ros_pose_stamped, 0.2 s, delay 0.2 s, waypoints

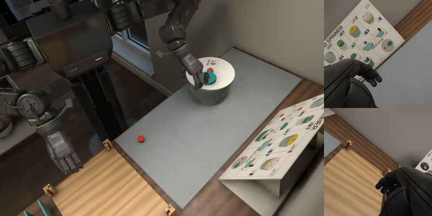R 514 -189 195, 0 0 -100, 100 0 0, 59, tips 13 3 105, 18 75 106, 3 75 105, -10 76 102, -24 78 91. L 466 288 189, 0 1 -100, -98 -19 0, 50, tips 13 -8 105, 20 -71 106, 6 -71 105, -8 -34 55, -18 -33 50. Base. Camera 968 -89 804, -58 28 -77, 53 84 -10
right_pose: {position: {x: 0.5138, y: -0.1888, z: 0.1947}, orientation: {x: 0.708, y: 0.707, z: -0.001, w: 0.000}}
right_gripper: {position: 0.0592}
right_thumb: {thumb_x: 0.0127, thumb_y: 0.0034, thumb_z: 0.1046}
right_index: {index_x: 0.0176, index_y: 0.0751, index_z: 0.1056}
right_middle: {middle_x: 0.0034, middle_y: 0.0754, middle_z: 0.1053}
right_ring: {ring_x: -0.0104, ring_y: 0.0763, ring_z: 0.1022}
right_little: {little_x: -0.0237, little_y: 0.0781, little_z: 0.0907}
left_pose: {position: {x: 0.4660, y: 0.2877, z: 0.1887}, orientation: {x: -0.772, y: 0.635, z: 0.002, w: 0.004}}
left_gripper: {position: 0.0501}
left_thumb: {thumb_x: 0.0129, thumb_y: -0.0079, thumb_z: 0.1045}
left_index: {index_x: 0.0196, index_y: -0.0706, index_z: 0.1055}
left_middle: {middle_x: 0.0056, middle_y: -0.0705, middle_z: 0.1051}
left_ring: {ring_x: -0.0081, ring_y: -0.0343, ring_z: 0.0553}
left_little: {little_x: -0.0180, little_y: -0.0327, little_z: 0.0500}
base: {forward: 0.0000, left: 0.0000, turn_left: 0.000}

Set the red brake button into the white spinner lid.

right_pose: {position: {x: 0.5138, y: -0.1887, z: 0.1940}, orientation: {x: 0.708, y: 0.707, z: 0.000, w: 0.000}}
right_gripper: {position: 0.0595}
right_thumb: {thumb_x: 0.0127, thumb_y: 0.0035, thumb_z: 0.1046}
right_index: {index_x: 0.0176, index_y: 0.0753, index_z: 0.1055}
right_middle: {middle_x: 0.0034, middle_y: 0.0756, middle_z: 0.1053}
right_ring: {ring_x: -0.0105, ring_y: 0.0768, ring_z: 0.1022}
right_little: {little_x: -0.0236, little_y: 0.0781, little_z: 0.0908}
left_pose: {position: {x: 0.4564, y: 0.1822, z: 0.1413}, orientation: {x: -0.768, y: 0.641, z: -0.001, w: -0.002}}
left_gripper: {position: 0.0496}
left_thumb: {thumb_x: 0.0130, thumb_y: -0.0077, thumb_z: 0.1045}
left_index: {index_x: 0.0196, index_y: -0.0711, index_z: 0.1055}
left_middle: {middle_x: 0.0055, middle_y: -0.0705, middle_z: 0.1051}
left_ring: {ring_x: -0.0090, ring_y: -0.0344, ring_z: 0.0546}
left_little: {little_x: -0.0177, little_y: -0.0327, little_z: 0.0495}
base: {forward: -0.0007, left: 0.0000, turn_left: 0.000}
